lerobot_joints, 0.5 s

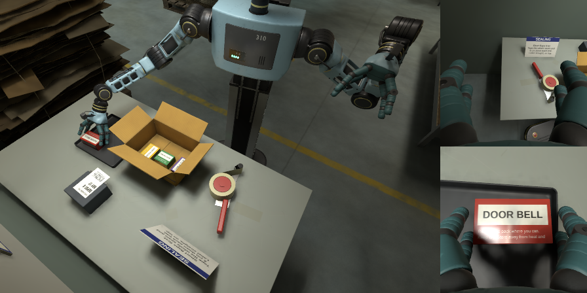R joints -11 41 23 70 60 -44 57, 435 -614 39, 61 -12 -79, -13 -99 4, 111, tips 19 -63 131, 19 64 131, -19 66 130, -19 -63 131. L joints -7 53 69 141 -84 98 -77, 349 362 508, 81 -26 -52, -27 -96 6, 112, tips 19 66 131, 19 -66 131, -19 -66 131, -19 66 131. Torso joints 758. Base. Camera 930 145 914, -59 -17 -79, -32 95 4
{"right_j1.pos": -10.6, "right_j2.pos": 40.9, "right_j3.pos": 23.0, "right_j4.pos": 69.6, "right_j5.pos": 60.3, "right_j6.pos": -44.5, "right_j7.pos": 57.3, "right_grip.pos": 99, "right_thumb_x.pos": 18.8, "right_thumb_y.pos": -63.4, "right_thumb_z.pos": 130.8, "right_index_x.pos": 18.6, "right_index_y.pos": 63.8, "right_index_z.pos": 131.0, "right_middle_x.pos": -18.6, "right_middle_y.pos": 66.0, "right_middle_z.pos": 129.8, "right_ring_x.pos": -18.6, "right_ring_y.pos": -63.3, "right_ring_z.pos": 131.0, "left_j1.pos": -6.6, "left_j2.pos": 53.4, "left_j3.pos": 69.4, "left_j4.pos": 141.2, "left_j5.pos": -84.4, "left_j6.pos": 97.9, "left_j7.pos": -76.7, "left_grip.pos": 100, "left_thumb_x.pos": 18.6, "left_thumb_y.pos": 66.1, "left_thumb_z.pos": 131.0, "left_index_x.pos": 18.6, "left_index_y.pos": -66.2, "left_index_z.pos": 131.0, "left_middle_x.pos": -18.6, "left_middle_y.pos": -66.2, "left_middle_z.pos": 131.0, "left_ring_x.pos": -18.6, "left_ring_y.pos": 66.2, "left_ring_z.pos": 131.0, "t1.pos": 758.1, "forward.pos": 0.0, "left.pos": 0.0, "turn_left.pos": 0.0}

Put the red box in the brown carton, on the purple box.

{"right_j1.pos": -9.3, "right_j2.pos": 40.8, "right_j3.pos": 22.8, "right_j4.pos": 67.0, "right_j5.pos": 63.1, "right_j6.pos": -45.1, "right_j7.pos": 54.6, "right_grip.pos": 69, "right_thumb_x.pos": 18.8, "right_thumb_y.pos": -54.7, "right_thumb_z.pos": 132.1, "right_index_x.pos": 18.6, "right_index_y.pos": 54.7, "right_index_z.pos": 132.4, "right_middle_x.pos": -18.6, "right_middle_y.pos": 53.6, "right_middle_z.pos": 132.8, "right_ring_x.pos": -18.6, "right_ring_y.pos": -54.3, "right_ring_z.pos": 132.4, "left_j1.pos": -6.5, "left_j2.pos": 53.8, "left_j3.pos": 69.2, "left_j4.pos": 141.0, "left_j5.pos": -84.4, "left_j6.pos": 97.8, "left_j7.pos": -76.5, "left_grip.pos": 100, "left_thumb_x.pos": 18.6, "left_thumb_y.pos": 66.1, "left_thumb_z.pos": 131.0, "left_index_x.pos": 18.6, "left_index_y.pos": -66.2, "left_index_z.pos": 131.0, "left_middle_x.pos": -18.6, "left_middle_y.pos": -66.2, "left_middle_z.pos": 131.0, "left_ring_x.pos": -18.6, "left_ring_y.pos": 66.2, "left_ring_z.pos": 131.0, "t1.pos": 757.5, "forward.pos": 0.0, "left.pos": 0.0, "turn_left.pos": 0.0}
